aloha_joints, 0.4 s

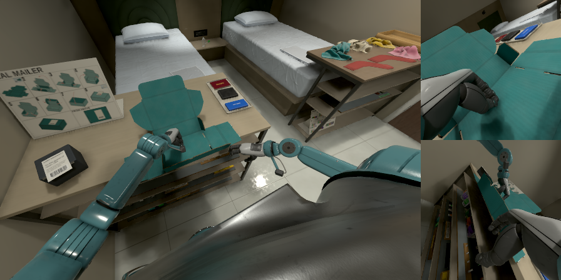R joints -24 49 3 114 83 -32 -58, 358 -298 -3, 29 14 -95, 64 70 30, 61, tips 15 9 124, 21 85 125, 4 85 125. L joints 44 2 -55 76 17 -53 37, 535 -81 17, 3 -24 -97, -92 38 -12, 0, tips 14 -43 123, 20 -49 125, 5 -47 122. Torso joints 316. Base. Head -27 53. Camera 128 -33 563, 54 -27 -80, -45 -89 0
[0.763, 0.040, -0.959, 1.323, 0.292, -0.928, 0.642, 0.00, 0.014, -0.043, 0.123, 0.020, -0.049, 0.125, 0.005, -0.047, 0.122, -0.424, 0.851, 0.046, 1.993, 1.446, -0.550, -1.007, 0.64, 0.015, 0.009, 0.124, 0.021, 0.085, 0.125, 0.004, 0.085, 0.125, 0.316, 0.000, 0.000, 0.000, -0.470, 0.930]

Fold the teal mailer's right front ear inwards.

[0.754, 0.032, -0.966, 1.274, 0.297, -0.895, 0.635, 0.00, 0.019, -0.071, 0.109, 0.019, -0.030, 0.115, 0.005, -0.040, 0.120, -0.147, 0.976, -0.089, 1.952, 1.384, -0.846, -0.602, 0.65, 0.015, 0.008, 0.124, 0.021, 0.086, 0.125, 0.004, 0.086, 0.125, 0.315, 0.000, 0.000, 0.000, -0.470, 0.930]
